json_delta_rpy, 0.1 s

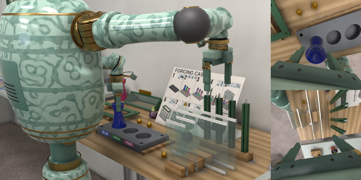R 396 -410 318, 0 1 -100, 99 10 0, 110. L 352 140 133, -2 2 -100, -48 -88 -1, 74. Base. Camera -515 -1159 600, 58 78 -24, 79 -61 -5

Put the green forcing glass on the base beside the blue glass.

{"left": {"position": {"x": -0.2, "y": 0.4, "z": 18.0}}}
